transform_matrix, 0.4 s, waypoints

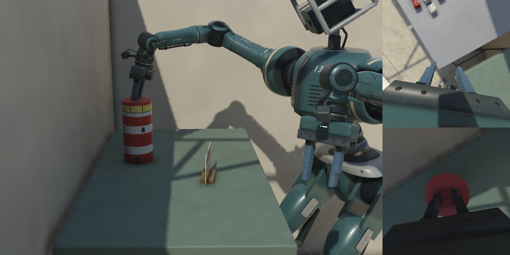R 539 -463 250, 20 -17 -97, -64 -77 0, 33. L 433 461 242, 22 11 -97, 42 -91 0, 48. Base. Camera 1042 1184 602, -39 -88 -27, -91 40 0
right matrix: 0.743 -0.638 0.202 0.539 -0.616 -0.770 -0.165 -0.463 0.261 -0.002 -0.965 0.250; gripper: 0.033
left matrix: 0.878 0.425 0.222 0.433 0.411 -0.905 0.106 0.461 0.246 -0.001 -0.969 0.242; gripper: 0.048
base: 0.000 0.000 0.000

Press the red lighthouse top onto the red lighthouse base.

right matrix: 0.742 -0.644 0.185 0.538 -0.626 -0.765 -0.153 -0.465 0.240 -0.002 -0.971 0.258; gripper: 0.000
left matrix: 0.874 0.432 0.223 0.435 0.419 -0.902 0.105 0.460 0.246 0.001 -0.969 0.243
